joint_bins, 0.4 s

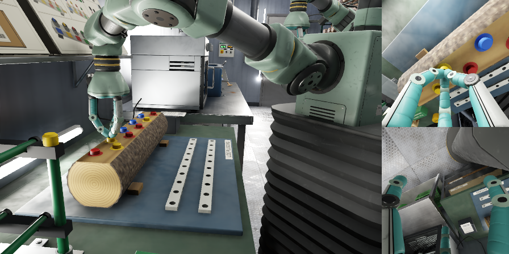R joints 118 31 -72 109 -110 141 123, 362 -123 337, 0 0 -100, 0 100 0, 142, tips 0 -82 147, 71 41 147, -71 41 147. L joints 34 113 -43 106 -101 94 -72, 264 594 139, 0 0 -100, 73 -68 0, 0, tips 0 4 146, 5 -5 146, -6 -5 146. Torso joints 331. Base. Camera -405 731 331, 85 -46 -26, -47 -88 2

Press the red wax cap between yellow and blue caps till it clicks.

128 128 128 128 128 128 128 255 128 128 128 128 128 128 128 128 128 121 120 150 151 120 136 140 45 128 128 128 128 128 128 128 128 128 127 128 128 128
